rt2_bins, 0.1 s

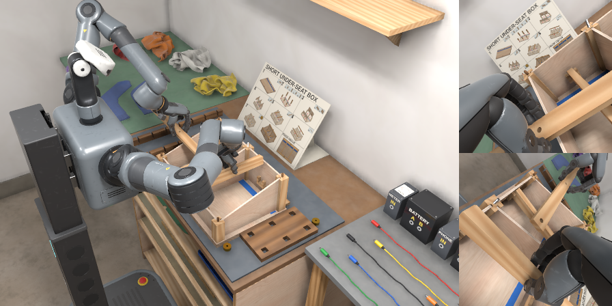R 430 -195 203, 28 -20 -94, 0 98 -21, 13, tips 17 32 123, 25 61 124, 6 62 124, -14 43 56. L 395 100 198, 9 1 -100, -99 -7 -9, 28, tips 15 -14 124, 24 -58 126, 6 -59 126, -12 -33 68. Base. Camera -204 -1165 1196, 42 66 -62, 84 -54 1

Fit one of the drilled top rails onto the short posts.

0 128 128 124 128 128 128 255 128 128 128 128 128 128 128 128 128 128 128 128 128 129 128 128 128 128 222 128 128 128 128 128 128 128 128 128 128 128 128 128 128 128
